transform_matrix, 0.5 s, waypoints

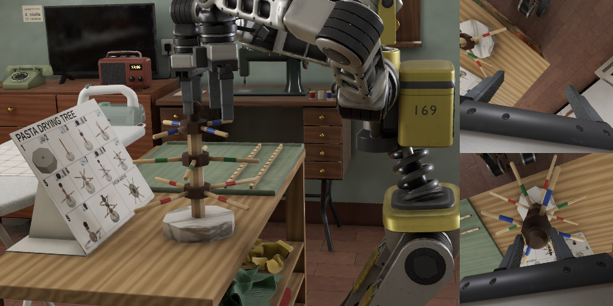R 429 93 1089, 0 0 -100, 7 100 0, 46. L 299 344 1135, 0 0 -100, -42 91 0, 110. Base. Camera -48 1684 1391, 24 -94 -24, -97 -23 -4
right matrix: -0.997 0.074 0.000 0.429 0.074 0.997 -0.002 0.093 0.000 -0.002 -1.000 1.089; gripper: 0.046
left matrix: -0.906 -0.423 0.001 0.299 -0.423 0.906 -0.004 0.344 0.001 -0.003 -1.000 1.135; gripper: 0.110
base: 0.000 0.000 0.000

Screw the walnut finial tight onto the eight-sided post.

right matrix: -0.998 -0.066 0.001 0.429 -0.066 0.998 -0.003 0.093 -0.001 -0.003 -1.000 1.089; gripper: 0.025
left matrix: -0.909 -0.418 -0.003 0.299 -0.418 0.909 0.000 0.345 0.002 0.001 -1.000 1.135
